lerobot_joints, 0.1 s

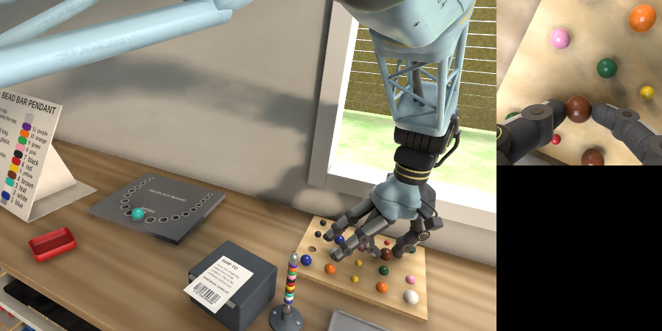R joints 30 69 18 59 -21 54 -133, 872 -322 38, 1 0 -100, -52 85 0, 23, tips 0 -24 176, 30 121 160, 0 22 178, -30 121 160. Torso joints 634. Camera 277 -290 480, 79 42 -44, 48 -88 3
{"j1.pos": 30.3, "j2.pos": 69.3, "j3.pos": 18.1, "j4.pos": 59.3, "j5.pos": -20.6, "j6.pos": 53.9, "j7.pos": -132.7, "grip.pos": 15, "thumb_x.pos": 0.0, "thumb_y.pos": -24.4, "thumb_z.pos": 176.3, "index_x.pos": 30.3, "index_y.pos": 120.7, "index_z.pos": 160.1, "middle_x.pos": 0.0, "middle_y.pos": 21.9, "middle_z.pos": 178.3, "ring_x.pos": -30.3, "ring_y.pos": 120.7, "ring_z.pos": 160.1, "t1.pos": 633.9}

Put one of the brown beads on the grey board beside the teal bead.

{"j1.pos": 30.3, "j2.pos": 69.1, "j3.pos": 18.1, "j4.pos": 59.3, "j5.pos": -20.6, "j6.pos": 54.0, "j7.pos": -132.7, "grip.pos": 5, "thumb_x.pos": 0.0, "thumb_y.pos": -19.4, "thumb_z.pos": 174.8, "index_x.pos": 30.3, "index_y.pos": 114.2, "index_z.pos": 165.5, "middle_x.pos": 0.0, "middle_y.pos": 15.4, "middle_z.pos": 176.8, "ring_x.pos": -30.3, "ring_y.pos": 114.2, "ring_z.pos": 165.5, "t1.pos": 634.0}
